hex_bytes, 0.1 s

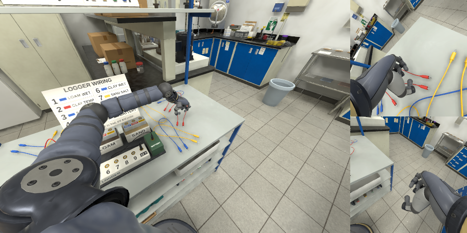R 489 269 146, -30 94 18, 51 0 86, 15, tips 17 26 106, 17 68 108, 6 44 74, -9 40 66, -22 39 60. L 43 476 559, -3 100 8, -85 1 -53, 15, tips 17 -26 107, 17 -68 108, 6 -44 74, -10 -40 66, -21 -39 60. Base. Head 31 42. Camera 569, 0 67 74, 100 0 0

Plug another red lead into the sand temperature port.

800800800800800800D7780080080080080080080080080080080080080080080078F80C8987EA84C7F2D74800800800800800800800800800800800800800800800800800800800800
